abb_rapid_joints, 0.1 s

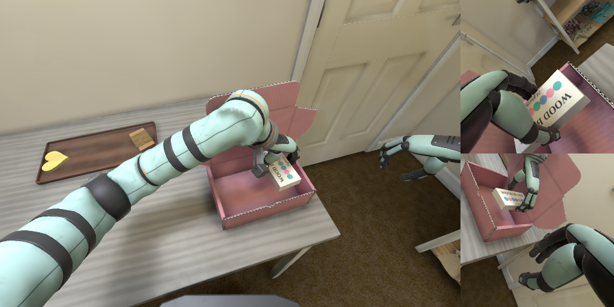R joints 6 64 24 128 119 -98 17, 386 -328 981, 6 6 -100, 70 71 8, 26, tips 13 20 105, 18 58 105, 4 59 105. L joints 64 12 -44 98 78 -97 38, 443 -117 912, 0 1 -100, -39 92 1, 50, tips 13 -8 104, 18 -71 105, 3 -71 105. Torso joints 217. Base. Head 0 43. Camera 156 -3 1332, 61 0 -79, 0 -100 0
T_ROB_R: MoveAbsJ [6.5,63.7,24.3,128.3,119.2,-97.6,17.1], vmax, fine, tool0;
T_ROB_R: g_MoveTo 26.2;
T_ROB_R: Set_thumb [13.0,20.0,104.7];
T_ROB_R: Set_index [18.2,58.5,105.5];
T_ROB_R: Set_middle [3.5,59.0,105.4];
T_ROB_L: MoveAbsJ [63.7,12.3,-44.2,98.0,78.3,-97.5,37.6], vmax, fine, tool0;
T_ROB_L: g_MoveTo 49.9;
T_ROB_L: Set_thumb [12.6,-8.2,104.5];
T_ROB_L: Set_index [17.9,-70.5,105.1];
T_ROB_L: Set_middle [3.2,-70.9,105.0];
Set_torso [216.8];
Set_base [0.0,0.0,0.0];
Set_head [-0.1,43.1];

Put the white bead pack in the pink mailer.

T_ROB_R: MoveAbsJ [6.5,63.7,24.3,128.3,119.2,-97.6,17.0], vmax, fine, tool0;
T_ROB_R: Set_thumb [13.0,19.7,104.8];
T_ROB_R: Set_index [18.2,58.5,105.4];
T_ROB_R: Set_middle [3.6,59.0,105.4];
T_ROB_L: MoveAbsJ [63.4,12.2,-44.2,98.1,77.7,-97.1,37.3], vmax, fine, tool0;
T_ROB_L: g_MoveTo 35.2;
T_ROB_L: Set_thumb [13.7,-21.9,102.7];
T_ROB_L: Set_index [17.7,-63.0,104.5];
T_ROB_L: Set_middle [3.3,-64.4,104.1];
Set_base [0.1,0.1,0.0];
